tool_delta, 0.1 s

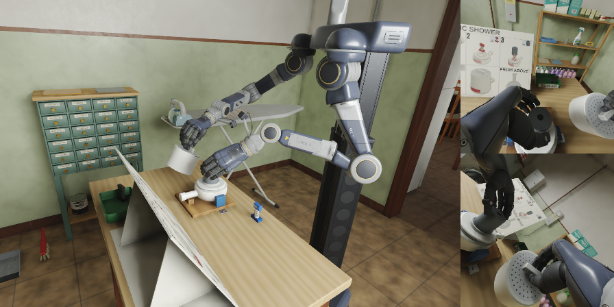R -147 385 1004, -46 83 -32, -31 -49 -82, 9, tips 15 33 124, 21 56 126, 4 57 125, -12 50 122, -27 53 109. L -47 400 854, -50 73 48, 70 1 72, 58, tips 15 -9 125, 21 -82 126, 4 -83 126, -12 -79 122, -27 -79 110. Base. Camera 536, 2 38 93, 100 -5 0

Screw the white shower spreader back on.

R490522464513503512491t502517494i499488495m500495498l500501500 L513500469500500500519t500508500i500489500m500490500r500487500l500485498 B500500500
